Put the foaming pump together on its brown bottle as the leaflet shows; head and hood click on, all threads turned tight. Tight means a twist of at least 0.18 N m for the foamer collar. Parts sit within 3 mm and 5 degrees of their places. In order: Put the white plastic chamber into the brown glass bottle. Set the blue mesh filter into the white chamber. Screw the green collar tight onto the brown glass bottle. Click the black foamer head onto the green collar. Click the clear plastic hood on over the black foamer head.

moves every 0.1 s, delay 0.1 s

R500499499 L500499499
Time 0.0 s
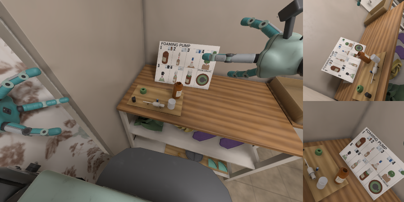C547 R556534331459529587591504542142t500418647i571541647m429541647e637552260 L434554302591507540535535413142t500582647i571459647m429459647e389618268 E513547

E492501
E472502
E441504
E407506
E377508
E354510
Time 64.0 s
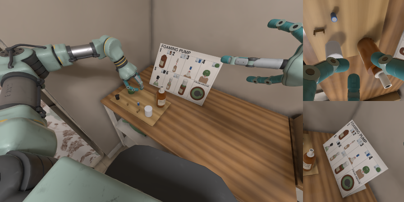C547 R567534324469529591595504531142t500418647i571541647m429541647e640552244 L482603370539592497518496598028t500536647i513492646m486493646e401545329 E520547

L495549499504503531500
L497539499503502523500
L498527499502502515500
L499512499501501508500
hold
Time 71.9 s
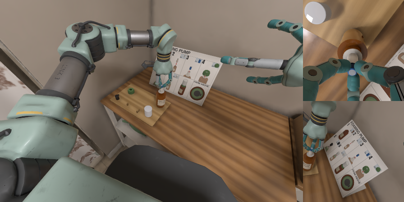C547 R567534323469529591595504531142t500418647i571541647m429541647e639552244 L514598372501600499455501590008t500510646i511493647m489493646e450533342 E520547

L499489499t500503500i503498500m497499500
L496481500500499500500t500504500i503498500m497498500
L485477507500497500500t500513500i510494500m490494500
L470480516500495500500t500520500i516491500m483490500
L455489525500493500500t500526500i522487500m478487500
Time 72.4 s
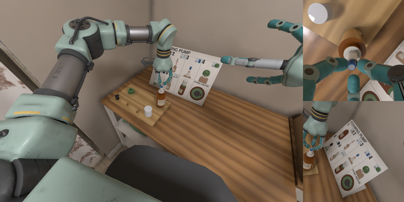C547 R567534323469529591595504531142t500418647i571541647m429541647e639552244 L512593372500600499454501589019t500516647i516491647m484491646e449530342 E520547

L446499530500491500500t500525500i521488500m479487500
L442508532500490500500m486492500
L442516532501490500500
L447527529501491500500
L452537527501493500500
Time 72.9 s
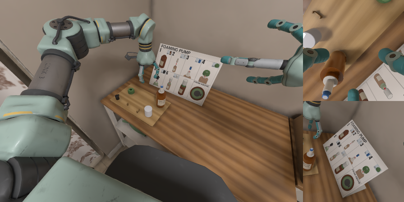C547 R567534323469529591595504531142t500418647i571541647m429541647e640552244 L491593385501600499443501582078t500548647i540477647m460477647e436530341 E520547

L457544524500494501500
L459547523501494501500
L461548521501494500500
L463546520501494500500
L470537516501495500500
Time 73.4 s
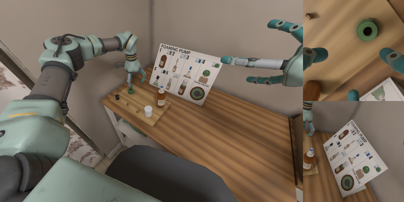C547 R567534323469529591595504531142t500418647i571541647m429541647e640552243 L470615397500600499434501576079t500548647i541476647m459476647e428545341 E520547

L479525511
L489512505501498500500
L496504501
hold
hold
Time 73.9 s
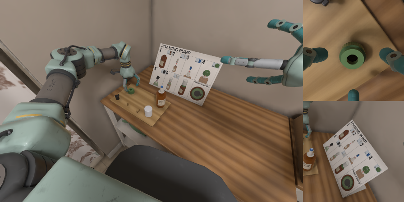C548 R567534323469529591595504531142t500418647i571541647m429541647e640552243 L462624402500600500431500573079t500548647i541476647m459476647e428550341 E520547

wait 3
L501498498
hold
hold
L500498498
hold
hold
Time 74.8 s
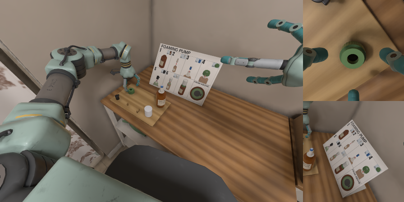C547 R567534323469529591595504531142t500418647i571541647m429541647e640552244 L463624402500600500431500573079t500548647i541476647m459476647e428550341 E520547

hold
L500505498t500495500i496502500m504502500
L500512498499500501500
L500522498t500495500i496502500m504502500
L500526499t500495500i496503500m504502500
L500524499t500495500i495503500m504503500
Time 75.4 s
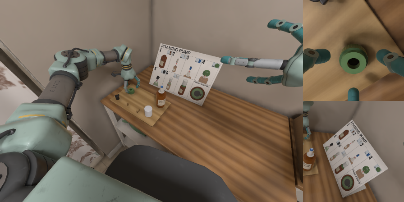C547 R567534323469529591595504531142t500418647i571541647m429541647e640552244 L463629401499600499431500573071t500543647i538478647m462478647e429552342 E520547

L500517499t500495500m504503500
L500508499t500495500i495502500m504503500
L500503498t500495500i495503500m505502500
Lt500495500i495503500m505502500
Lt500495500i495503500m505502500
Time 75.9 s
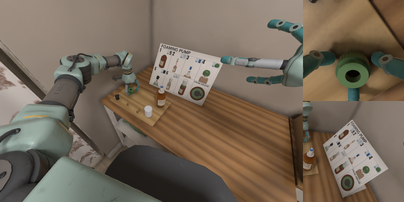C547 R567534323469529591595504531142t500418647i571541647m429541647e640552244 L463635401499600499431500573056t500536647i531482647m468482647e430557342 E520547

Lt500495500i495503500m505503500
Lt500495500i495503500m504503500
Lt500495500i495503500m504503500
Lt500499500i499500500m502501500
Lt500494498i492505497m508505497
Lt500487495i484509493m516509493
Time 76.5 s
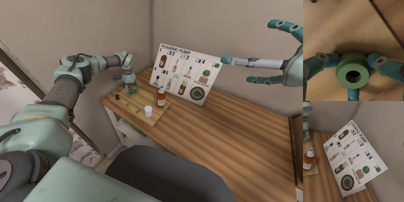C547 R567534323469529591595504531142t500418647i571541647m429541647e640552244 L463635401499600499431500573045t500530647i526485647m473484647e430557342 E520547

Lt500482493i478513489m522512490
Rt500505500i499499499m501499499 Lt500483493i479512490
Ri490494503m510494503 Lm520512491
Ri482489506m518489506
Ri482490505m518490505
Ri481489503m519489503
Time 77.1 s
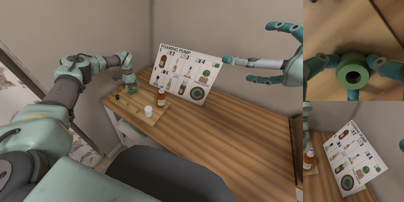C547 R567534323469529591595504531127t500423647i560534650m440534650e640552244 L463635401499600499431500573041t500528646i525486646m475485646e430557342 E520547

Ri481489502m519489502
Ri481489500m519489500
Ri482490499m518490499
Ri485491498m515491498
Ri488493497m512493497
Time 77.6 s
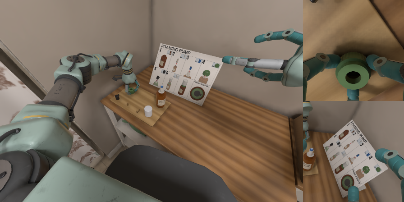C547 R567534323469529591595504531089t500423647i535520652m465520652e640552244 L463635401499600499431500573041t500528646i525486646m475485646e430557342 E520547

Rt500498500i491495497m509495497
Rt500497500i493496497m507496497
Ri495497497m505497497
hold
hold
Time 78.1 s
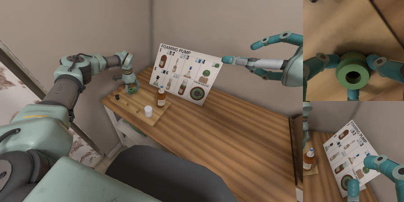C547 R567534323469529591595504531070t500420647i521512648m479512648e640552244 L463635401499600499431500573041t500528646i525486646m475485646e430557342 E520547

hold
R499498498
hold
hold
R499498498
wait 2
R497506502500499500500 L499490499
R494514506501497500500 L500481498
R489529514501494500500 L504466496500498500500
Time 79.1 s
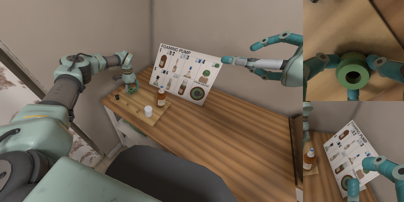C547 R566535324469529590595504531067t500420647i520511647m480511647e640552244 L463634402499600499431500573041t500528646i525486646m475485646e430556342 E520547

R485541519502492500500 L510456492500495500500
R482551524502490501500 L522450485500489500500
R480554525502489501500 L532451479500484500500e505469499
R479555526502489501500 L539453474500481500500
R479555526503489500500 L541454473500480500500
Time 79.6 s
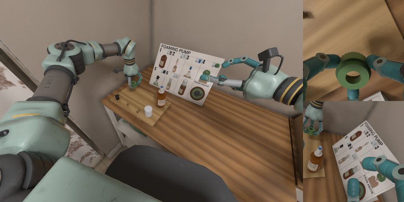C548 R559555333457527586590504544067t500420647i520511647m480511647e637568247 L471615397500600500422500562041t500528646i525486646m475485646e428545341 E520547

R479556526503490500500 L541454473500480500500
R479556526503489500500 L542454473500480500500
R479556526502489501500 L542456473499480499500
R479556526502489501500 L543459472499479499500
R479555526502490501500 L544467472499479500500
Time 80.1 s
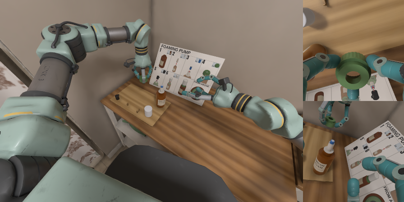C547 R549580345442524578581503559067t500420647i520511647m480511647e630586250 L490596385500600500407500536041t500528646i525486646m475485646e434533341 E520547

R479554526502490500500 L545474472500480500500
R482546522502491500500 L538486476500483500500
R486537518502493500500e493491521 L530494480500487499500
R488529514501494500500e495486521 L523500484500490500500
R489527513501495500500e492491520 L521501486500491500500
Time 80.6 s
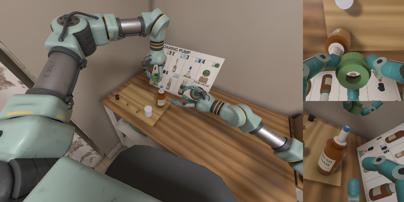C548 R541601355432521570572501569067t500420647i520511647m480511647e624591257 L507588375500600500400500510041t500528646i525486646m475485646e444528341 E520547

R489527513501495500500e485509516 L517500488500493500500
R489527513501495500500e476529510 L513500491500495499500m520513491
R487527512501494500500e469541506 L509500493500496499500
R488524511501494500500 L507500494
R489522510501495500500 L503499496500498500500
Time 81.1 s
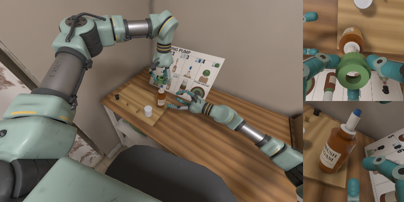C548 R537614362426520565566501575067t500420647i520511647m480511647e617596263 L513588371500600500400500500041t500528646i524486646m475485646e449528341 E520547

R492516507501497500500
hold
hold
R500499499
R500499499
hold
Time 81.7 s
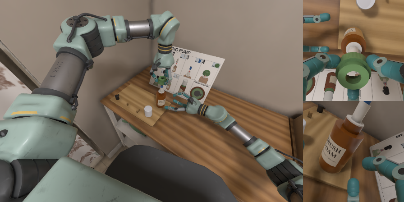C548 R534619364424519562563500578067t500420647i520511647m480511647e609604264 L514589371500600500400500499041t500528646i524486646m475485646e450528341 E520547

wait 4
L499499499
hold
hold
R495500502t500499500
R491502506
R484505512
R480507516
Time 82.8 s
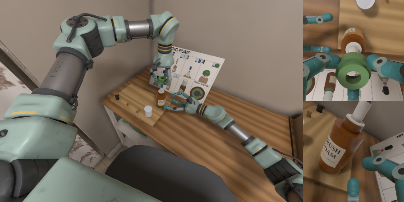C548 R533620366424519562563500577068t500419647i520511647m480511647e608605265 L514589371500600500400500499041t500528646i524486646m475485646e450529341 E520547

R477508519500499500500
R477508519
R479507517
R480506513
R484503507
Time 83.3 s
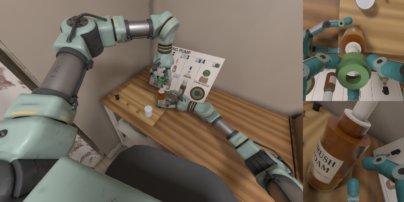C548 R523624374423519561562500578068t500419647i520511647m480511647e598607272 L514589371500600500400500499041t500528646i524486646m475485646e450529341 E520547

R488501501
hold
hold
hold
Ri501500500
Li481513491
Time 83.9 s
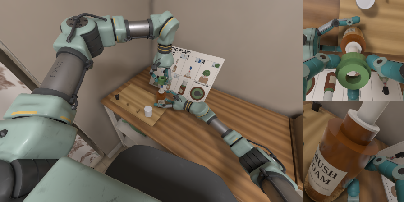C548 R520625375423519561562500578068t500419647i520511647m481511647e594608275 L514589371500600500400500499041t500528646i524486646m475485646e450528341 E520547

Rt500507500
Rt500517504
Rt500518504
Rt500518503
Rt500512500
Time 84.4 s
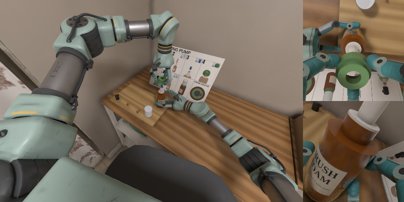C548 R520625375423519561562500578058t500435650i520511647m481511647e594608275 L514589371500600500400500499041t500528646i525486646m475485646e450528341 E520547

Rt500510499
Rt500511499i499499500
Rt500514499i499498499m499498499
Rt500518499i498496499m499496499
Rt500520498i498493498m499493498
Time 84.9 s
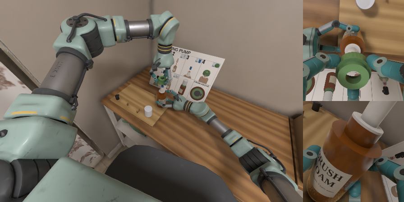C548 R520625375423519561562500578054t500444649i520514647m480514647e594608275 L514589371500600500400500499041t500528646i525486646m475485646e450528341 E520547

Rt500523497i498489497m499490498
Rt500524497i498487496m500488497
hold
hold
Rt500515497i500494500m501494500 L502505500
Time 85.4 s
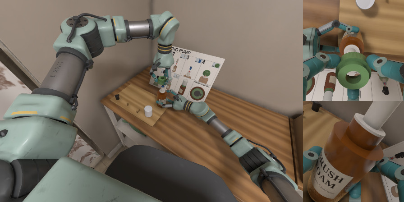C548 R520625375423519561562500578053t500446649i520515646m480515646e594608275 L514589371500600500400500499041t500528646i525486646m475485646e450529341 E520547

Rt500518498i500490501m502491501 L504511501
Rt500522497i500488500m501488501 L505519502499500501500
Rt500523497i498486499 L505522502
Rt500524497i495485496m503486498 L503524501
Ri495485495m504486496 L501524500i480511491
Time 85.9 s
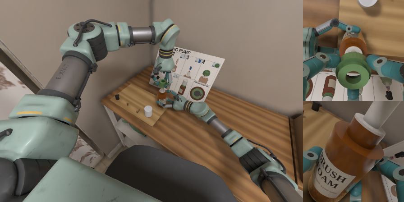C548 R520626375423519561563500578054t500446648i521515649m481515649e594608275 L516596372499600499400499499041t500528646i525486646m475485646e452532342 E520547

L500519499
L499515498
L500512498
L500513498
L500512499
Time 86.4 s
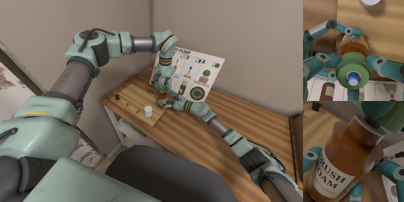C548 R520626375423520561562500578053t500446648i520515648m481515648e594608275 L516604372499600499400499499041t500528646i525486646m475485646e452538343 E520547

L500511499
L499507498
hold
hold
L500500499
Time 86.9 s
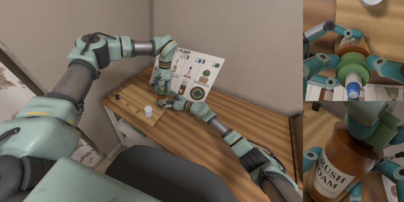C548 R520626375423520561562500578053t500446648i520515648m481515648e594608275 L516607372499600499400499499041t500528646i525486646m475485646e452540344 E520547

hold
L500500499500504500500
L500500499500523500500
L500500499500545500500
L500500499500561500500
L500500499499567500500
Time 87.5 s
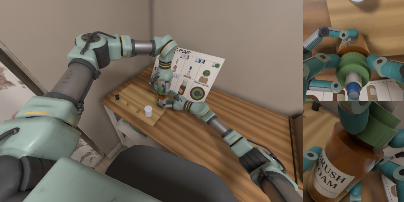C548 R520626375423520561563500578053t500446648i520515648m481515648e594608275 L516607372499600499408500540041t500528646i524485646m475485646e452539343 E520547

L499500498499569499500
L499500499499569499500
L499500499500569499500
L500500499500569500500t500485494i481513491m520513490
L500500498500569500500
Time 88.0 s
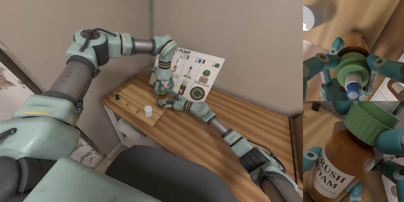C548 R520626375423520561563500578053t500446648i520515648m481515648e594608275 L515608372499600499477501597041t500528646i524485646m474485646e453537343 E520547

L500500499500568500500
L499500499499568499500
L499500499499569499500
L499500499499569499500
L500500499500569500500
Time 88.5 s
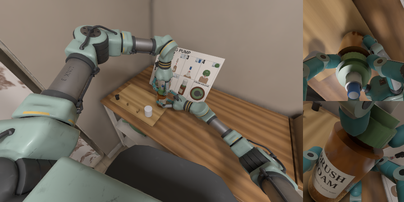C548 R520626375423520561563500578053t500446648i520515648m481515648e594608275 L515608372499600499572501569041t500529646i524486646m474486646e453534343 E520547

L500500499500568500500
L500500499500569500500
L500500499499569499500
L500500499499569499500
L500500499499568499500
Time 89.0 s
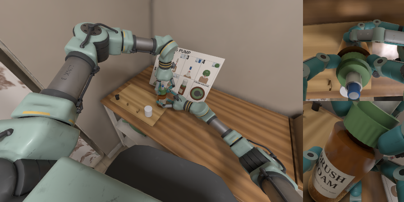C548 R520626375423519561563500578053t500446648i520515648m481515648e594608275 L516608372499600499597500474041t500529646i524486646m474486646e454533342 E520547

L500500499500568500500
L500500499500569500500
L500500498500565500500
L500500499500546500500
L499500499500524500500
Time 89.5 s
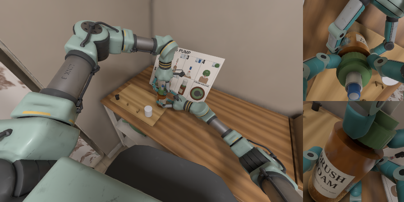C548 R520626375423520561563500578053t500446648i520515648m481515648e594608275 L516608372499600499530499405041t500529646i524486646m474486646e455532342 E520547

hold
hold
hold
L500500499500499500500t500487496i486509494m516508494
L499500499500498500500t500496499i495503499m505503499
L499500498500497500500t500501500i501500500m499500500
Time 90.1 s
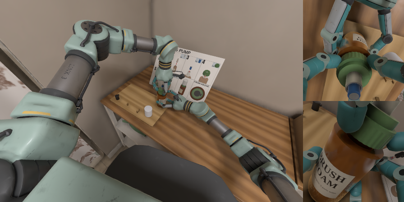C548 R520626375424520561563500578053t500446648i520515648m481515648e594608275 L516608372499600499518499402041t500529646i524486646m474486646e455531342 E520547

L499500498500493500500t500502500i502499500m498499500
L500500498500478500500t500503500i503498500m497499500
L500499499500460501500t500504500i503498500m497498500
L500498499500446501500t500503500i502498500
L500498499501439501500i502498500
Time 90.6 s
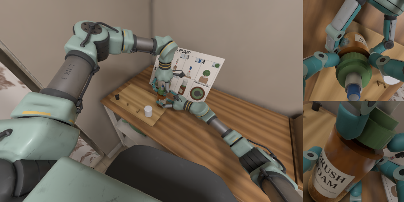C548 R520626375423519561562500578053t500446648i520515648m481515648e594608275 L516608372499600499541499409049t500533647i528485646m471485646e455532342 E520547

L499499498501436500500i502498500m499499500
L499499498501435500500
L499499498500436500500
L500498498500436501500t500501500
L500498499501436501500
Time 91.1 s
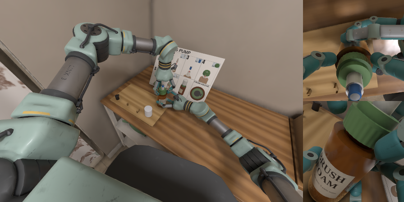C548 R520625375423519561562500578053t500446648i520515648m481515648e594608275 L516608372500600499598500480053t500535647i530482647m470483646e454533342 E520547

L500498499501435501500
L500499499501435501500m500499500
L500499499500435500500
L500499499501436501500
L500499498501436501500
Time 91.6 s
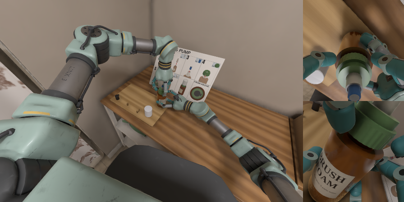C548 R520625375423519561562500578053t500446648i520515648m481515648e594608275 L516608372499600499571502570054t500536647i530482647m470482646e454535342 E520547

L500499498501436501500
L500499498500436500500
L499498499500436500500
L499498499500435500500
L499499499501435501500
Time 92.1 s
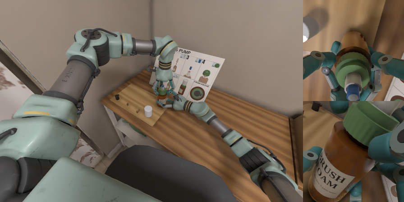C548 R520625375423519561562500578053t500446648i520515648m481515648e594608275 L516608372499600499482501598054t500536647i530482647m470482646e453537343 E520547

L500499498501435501500
L500499498501436501500
L500498498500439501500
L500498499500458500500
L500499499500478500500
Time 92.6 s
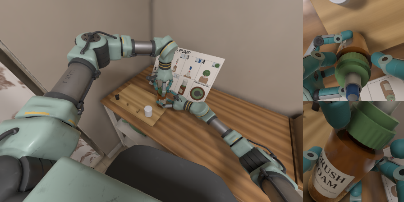C548 R520625375423519561562500578053t500446648i520515648m481515648e594608275 L515608372499600499405499532054t500536647i530482647m470482646e452540343 E520547

hold
hold
hold
Lt500496500i497502500m503502500
Lt500495500i496502500m504503500
Lt500495500i496502500
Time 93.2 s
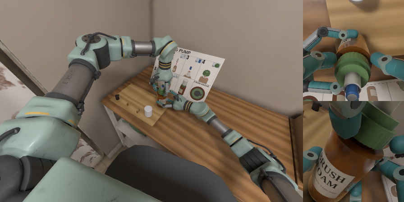C548 R520625375423519561562500578053t500446648i520515648m481515648e594608275 L516608372499600499402499522052t500534647i529483647m471483646e452540343 E520547

Lt500495500i496502500m504503500
Lt500495500i496503500m504502500
Lt500499500i499501500m501500500
Lt500494498i491505497m508505497
Lt500488495i484509493m516509493
L500499498500504500500t500483493i478512490m521512490
L500498498500522500500i480512490
L500498498500543500500t500485494
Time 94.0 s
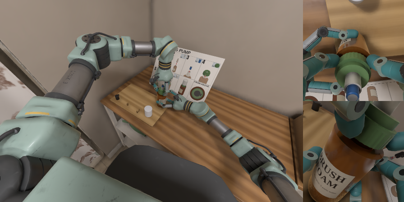C548 R520625375423519561562500578053t500446648i520515648m481515648e594608275 L516608372499600499403499523042t500528646i525485646m475485646e452540343 E520547

L500498499500558499500i481512491
L500498499499563499500
L500498499499564499500
L500498498500564500500
L500498498500565499500
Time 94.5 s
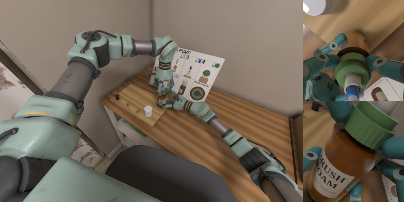C548 R520625375423519561563500578053t500446648i520515648m481515648e594608275 L516609372499600498448501585041t500528646i525485646m475485646e453538343 E520547

L500498498500565499500
L499498499499565499500
L499498499500564499500
L499498499500564499500
L499498498500564499500
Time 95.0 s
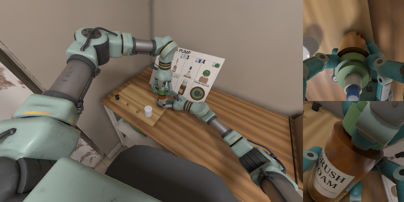C548 R520626375423519561563500578053t500446648i520515648m481515648e594608275 L516609372499600499550501586041t500528646i525485646m475485646e453535343 E520547

L500498498500565500500
L500498498500565500500
L500498499500565500500
L499498499499564499500
L500498499499564499500
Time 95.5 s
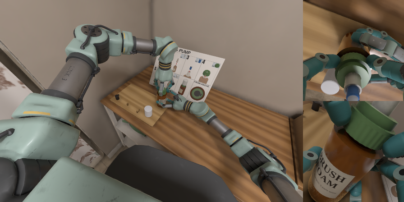C548 R520626375423519561563500578053t500446648i520515648m481515648e594608275 L516609372499600499599501516041t500528646i525485646m475486646e454534342 E520547

L499498499500564499500
L500498499500565500500
L500498498500565500500
L500498498499565500500
L499498499499561499500
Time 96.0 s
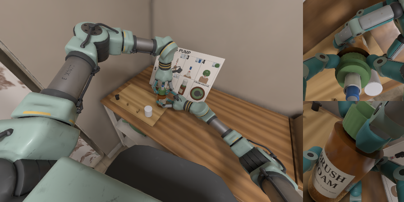C548 R520626375424520561563500578053t500446648i520515648m481515648e594608275 L516609372499600499568500427041t500528646i525485646m475486646e455532342 E520547

L499498499500542499500
L499498499500521500500
L500498498500506500500
hold
hold
